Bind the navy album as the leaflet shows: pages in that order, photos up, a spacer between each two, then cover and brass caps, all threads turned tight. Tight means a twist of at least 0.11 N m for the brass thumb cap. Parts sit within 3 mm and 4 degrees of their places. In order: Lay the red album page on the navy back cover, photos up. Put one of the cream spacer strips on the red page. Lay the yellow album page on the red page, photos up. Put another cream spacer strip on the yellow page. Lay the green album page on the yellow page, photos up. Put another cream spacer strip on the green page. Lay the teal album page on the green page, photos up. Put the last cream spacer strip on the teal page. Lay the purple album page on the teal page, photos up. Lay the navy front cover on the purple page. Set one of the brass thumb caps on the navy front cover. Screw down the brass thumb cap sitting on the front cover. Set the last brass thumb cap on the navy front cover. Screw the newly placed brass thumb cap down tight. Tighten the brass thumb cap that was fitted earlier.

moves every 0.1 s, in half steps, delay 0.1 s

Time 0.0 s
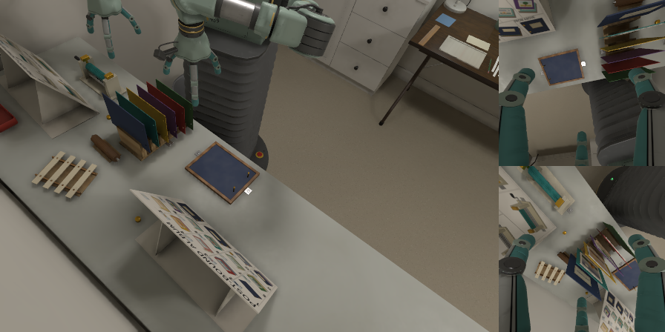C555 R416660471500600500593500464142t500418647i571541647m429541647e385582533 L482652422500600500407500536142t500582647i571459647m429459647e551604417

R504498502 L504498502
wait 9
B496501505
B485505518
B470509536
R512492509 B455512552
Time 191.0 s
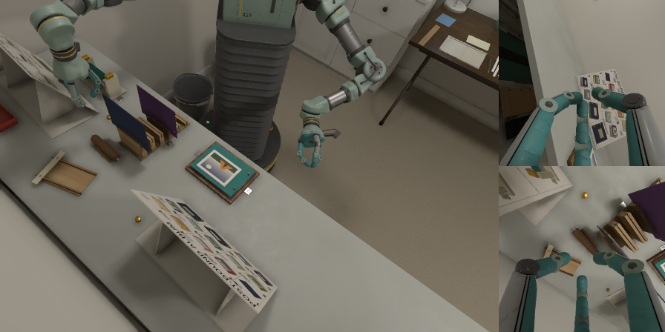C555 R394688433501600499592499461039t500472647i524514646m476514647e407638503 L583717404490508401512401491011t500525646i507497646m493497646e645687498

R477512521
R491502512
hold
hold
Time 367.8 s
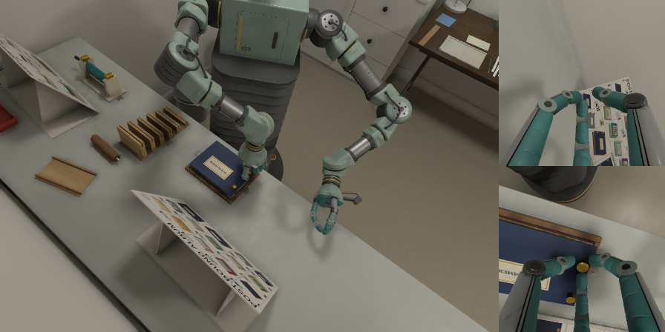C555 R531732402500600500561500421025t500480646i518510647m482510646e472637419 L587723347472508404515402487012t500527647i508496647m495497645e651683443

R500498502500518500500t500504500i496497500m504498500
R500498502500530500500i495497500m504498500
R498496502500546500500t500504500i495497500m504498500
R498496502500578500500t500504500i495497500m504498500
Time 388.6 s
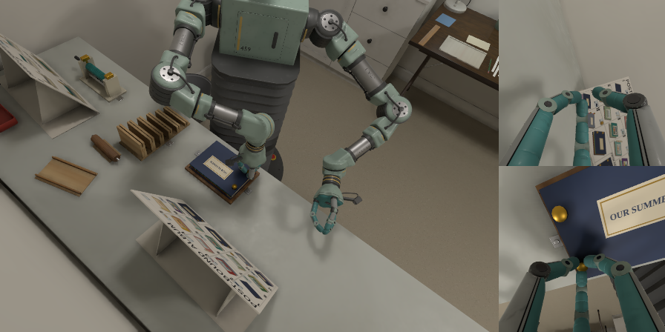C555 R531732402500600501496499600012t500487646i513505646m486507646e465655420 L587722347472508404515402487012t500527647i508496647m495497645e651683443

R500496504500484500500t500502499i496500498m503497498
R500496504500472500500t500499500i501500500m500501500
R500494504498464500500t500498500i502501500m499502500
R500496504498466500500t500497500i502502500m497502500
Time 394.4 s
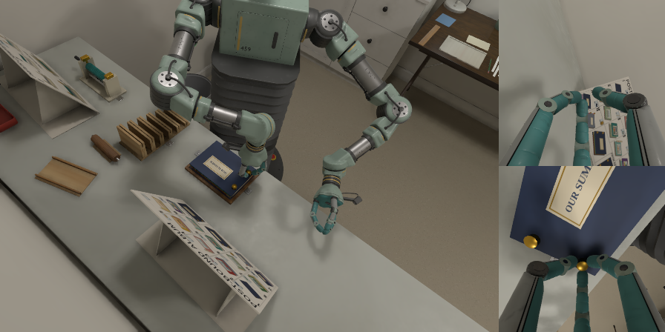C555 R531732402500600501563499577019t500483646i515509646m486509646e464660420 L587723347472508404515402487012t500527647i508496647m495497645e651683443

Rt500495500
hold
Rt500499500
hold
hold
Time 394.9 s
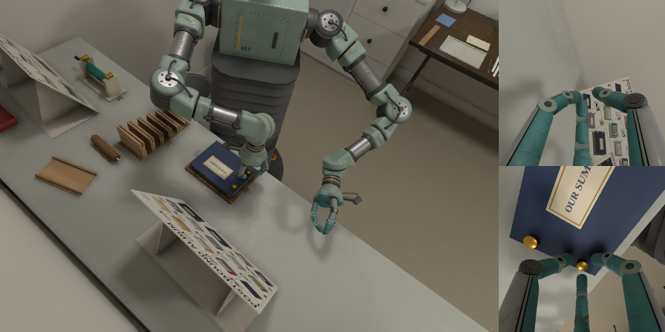C555 R531732402500600501563499577033t500475646i521512646m479512646e464660420 L587723347472508404515402487012t500527647i508496647m495497645e651683443

hold
R498496502
R498484504
R498470504
R500458504
R500452502
R500462502
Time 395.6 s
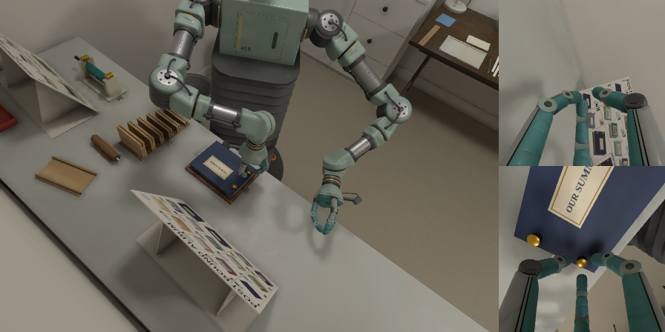C555 R531730402500600500563500577033t500475646i521512646m479512646e463658420 L587723347472508404515402487012t500527647i508496647m495497645e651683443

R498474502
hold
hold
hold
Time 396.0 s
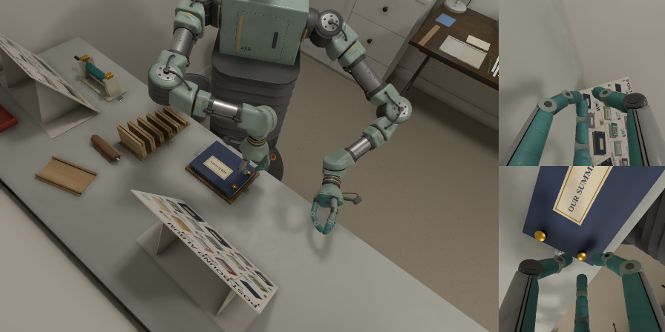C555 R531724402500600500563500577033t500475646i521512646m479512646e463655420 L587723347472508404515402487012t500527647i508496647m495497645e651683443

R492498494t500502500i499499500m502499500
R483498483t500502499i497498499m503498499
R468498464t500507498i492495497m509495497
R454500450t500501500i498499500m502499500
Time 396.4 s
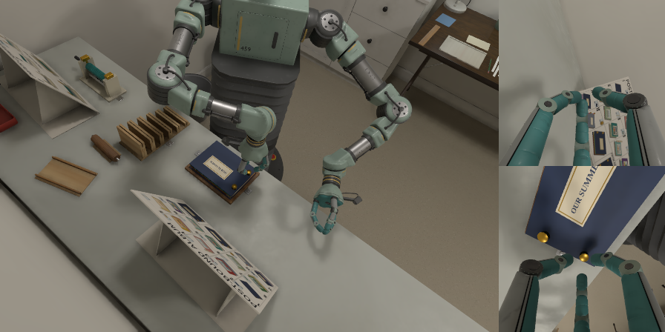C555 R530724401500600501563499577029t500477646i520511646m481511646e463655420 L587723347472508404515402487012t500527647i508496647m495497645e651683443

R445500437t500505498i494496497m507496497
R443500435t500499501i501500501m500500501
R451498444498500500500t500498502i503502502m497502502
R462498458t500497502m495503502
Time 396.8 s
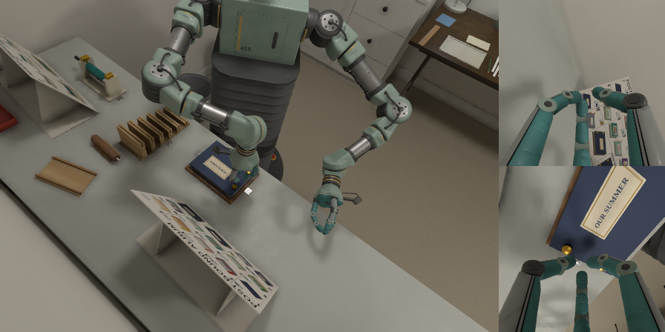C555 R522725391500600501563499577020t500480645i515508644m486508645e459654421 L587723347472508404515402487012t500527647i508496647m495497645e651683443

R475496475
hold
hold
hold
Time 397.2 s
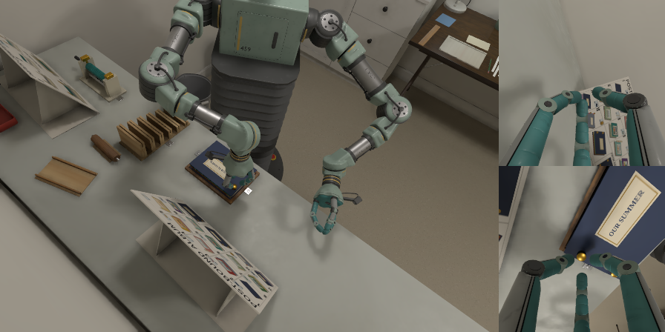C555 R518725387500600500563500577028t500478647i519511647m481511646e457653421 L587723347472508404515402487012t500527647i508496647m495497645e651683443

hold
R500504502
R500510502
R500520502
R498526502
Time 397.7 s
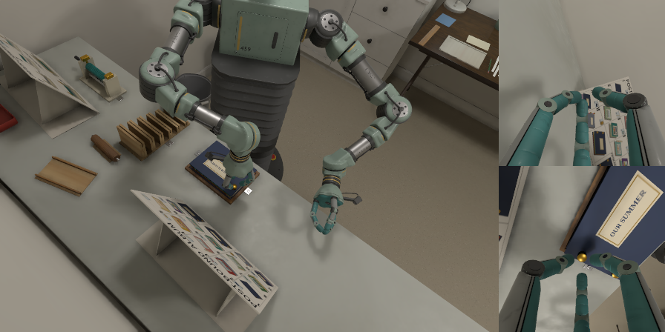C555 R518725386500600500563500577028t500478647i519511647m481511646e458654421 L587723347472508404515402487012t500527647i508496647m495497645e651683443

R498528502
R498528504
R498522504
R498514502
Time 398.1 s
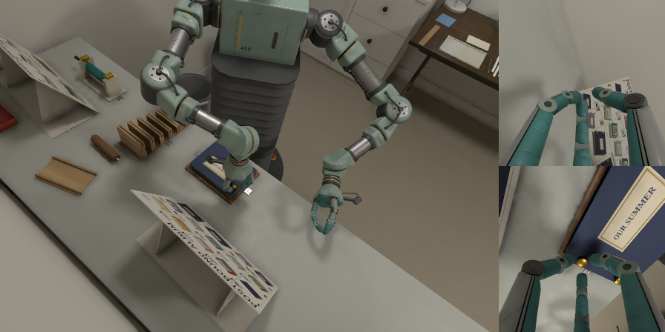C555 R518730386500600500563500577028t500478647i519511647m481511646e458657421 L587723347472508404515402487012t500527647i508496647m495497645e651683443

hold
R498502502
hold
hold
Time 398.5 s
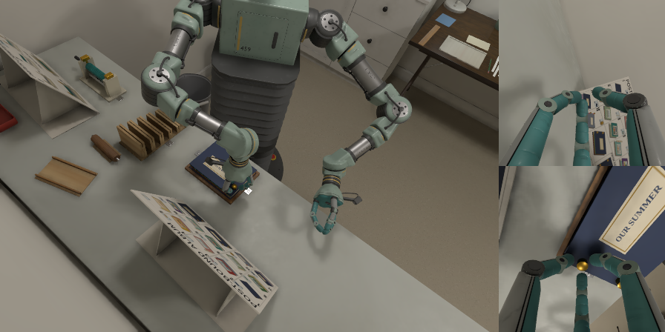C555 R518732386500600500563500577028t500478647i519511647m481511646e458658421 L587723347472508404515402487012t500527647i508496647m495497645e651683443

hold
Rt500505500i496498500m503498500
Ri495497500m504498500
Rt500505500m504498500
Rt500505500i495497500m504498500
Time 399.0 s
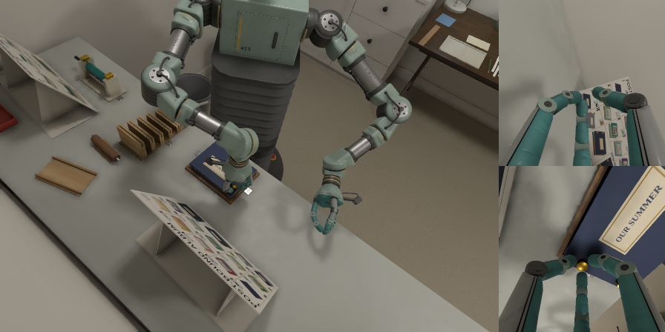C555 R518732386500600500563500577021t500482647i516509647m484510646e458658421 L587723347472508404515402487012t500527647i508496647m495497645e651683443

Rt500505500i495497500m504498500
Rt500505500i495497500m504498500
Rt500501500i498499499m501499500
Rt500506497i491495495m507496496
Rt500511493i485491490m514492491
Rt500515492i481489488m518490489
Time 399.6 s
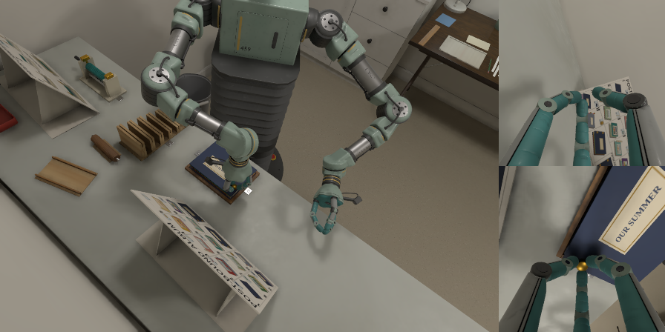C555 R518732386500600500563500577014t500486647i513508648m486508647e458658421 L587722347472508404515402487012t500527647i508496647m495497645e651683443

R500496502500502500500t500512493i484490490m514492491
R500496504500512500500t500509496i487492493m511494494
R498496504500526500500
R498496504500538500500
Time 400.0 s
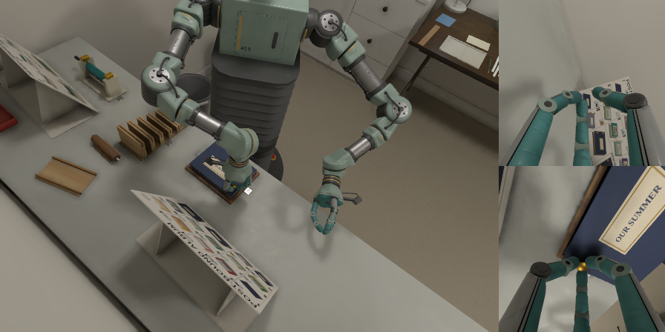C555 R518732386500600500564500577012t500487646i512507647m487507646e458658421 L587723347472508404515402487012t500527647i508496647m495497645e651683443

R498496504500544500500t500510495
R498496504500544500500
R498496504500546500500
R498496504500546500500i486494492m510491494
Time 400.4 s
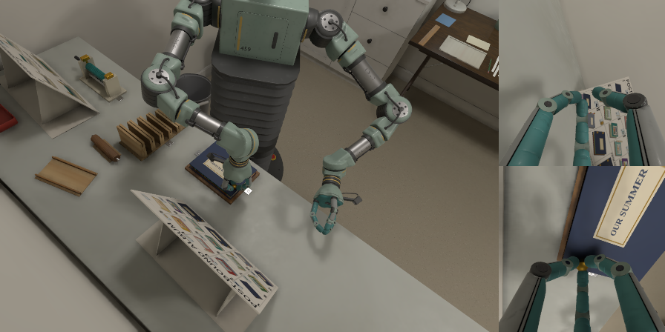C555 R518732386500600500579500562012t500487646i513506647m488509646e458659421 L587723347472508404515402487012t500527647i508496647m495497645e651683443

R498496504500546500500t500511494i484494491m511489493
R498496504498546500500t500513494i482494490m512488492
R498496502498546500500t500514493i480494489m514486490
R500496502500546500500i481495490m514485490
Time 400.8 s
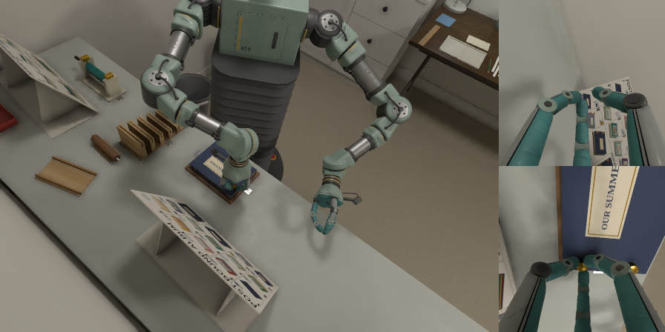C555 R518732387500600500591500541012t500487646i513504646m488510646e458661422 L587723347472508404515402487012t500527647i508496647m495497645e651683443

R500496502500546500500i481497490m513484490
R500496502500546500500m512483490
R500496502500544500500
R498496502500536500500i480499490m512482490
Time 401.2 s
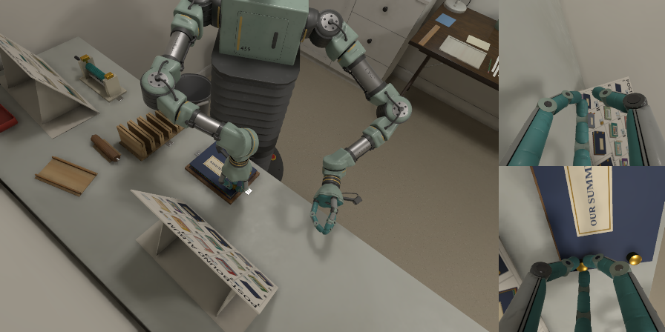C555 R518732387500600500598500518012t500487646i512503646m489511646e458662422 L587723347472508404515402487012t500527647i508496647m495497645e651683443

R498496502500528500500
R498496502500522500500i479500490m511481490
R498496502500518500500
R498496502500516500500i479501490m511480489
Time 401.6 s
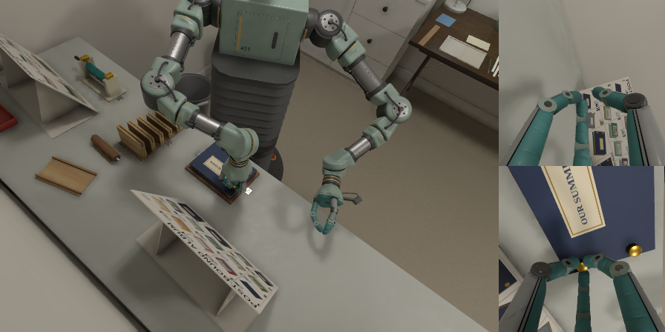C555 R518732387500600500600500501012t500487646i512503646m488510646e458663422 L587723347472508404515402487012t500527647i508496647m495497645e651683443

R500496502498516500500
R500496502498516500500m515486489
R502494500498516498500t500511494i479499489m517496491
R504494498498514498500i479495488m511506498
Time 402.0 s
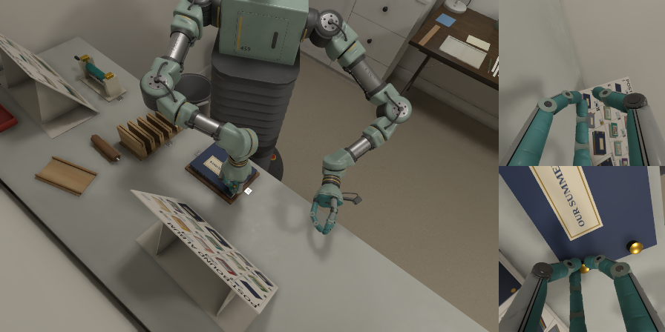C555 R517732387499600500600501492007t500491645i511506646m489493641e457664422 L587722347472508404515402487012t500527647i508496647m495497645e651683443

R504496496500516500500i482495490m513505496
R504496498500514500500i482496490m514504495
R504498498500516500500
R504498498498524500500
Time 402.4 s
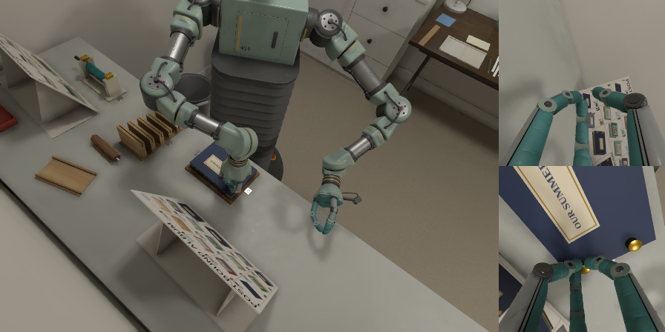C555 R517732387499600500599501483006t500492644i510506646m489494641e457664422 L587722347472508404515402487012t500527647i508496647m495497645e651683443

R504498498498530498500
R504496498498526498500
hold
R502496498498508500500i481498490m514502494
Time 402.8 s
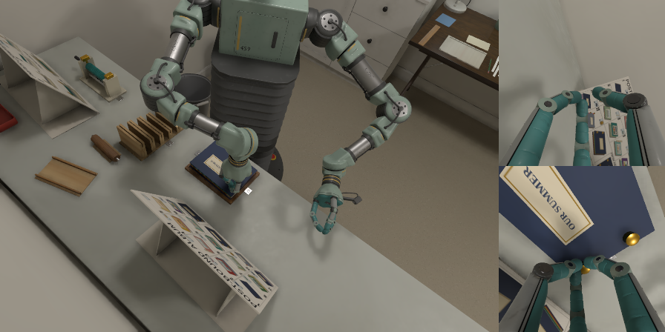C555 R517732387500600500596500471005t500492644i511505646m489495641e457666423 L587722347472508404515402487012t500527647i508496647m495497645e651683443

Ri481499491m514501494
hold
Ri481497490m513504495
R500498502500500500500
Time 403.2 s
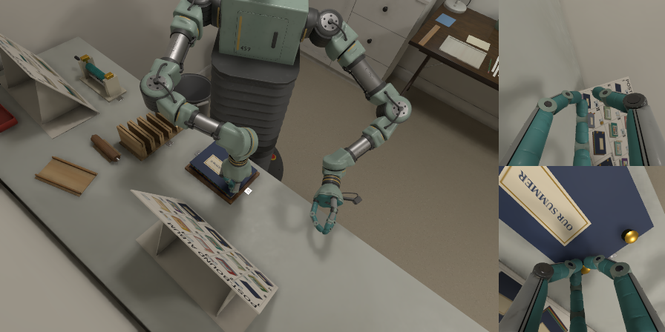C555 R517732387499600500594501467005t500492644i511505646m489495641e457666423 L587722347472508404515402487012t500527647i508496647m495497645e651683443

hold
Ri481498491m514502495
hold
Ri481499491
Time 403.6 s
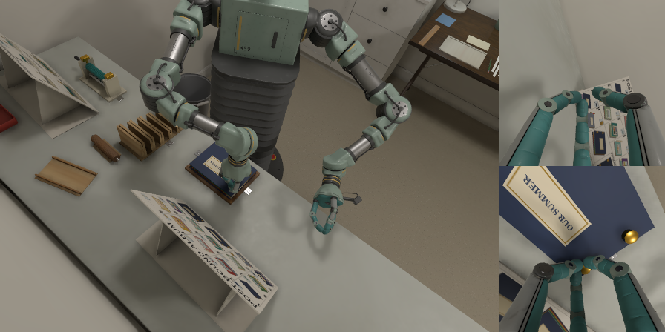C555 R517732388499600501594501467005t500493644i511505646m489495641e457666423 L587722347472508404515402487012t500527647i508496647m495497645e651683443

Rt500507496i483497491m513500495
R502496498t500503498i492499496m506500498
Rt500499500i501500500m499501500
Rt500498500i501501500m498502500
Rt500497500i502502500m497503501
Rt500497500i502503500m496503501
Rt500492500i505505499m493508502
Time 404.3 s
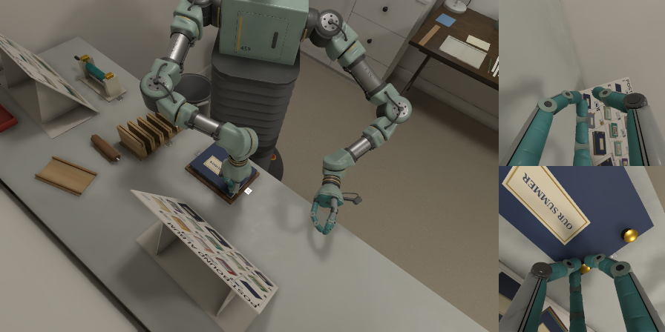C555 R517732387499600501594501467009t500490645i513505647m487495641e457666423 L587723347472508404515402487012t500527647i508496647m495497645e651683443

Rt500490501i505506500m492512504
Rt500492502i504504500m496512504
Ri502502501m500508503
hold
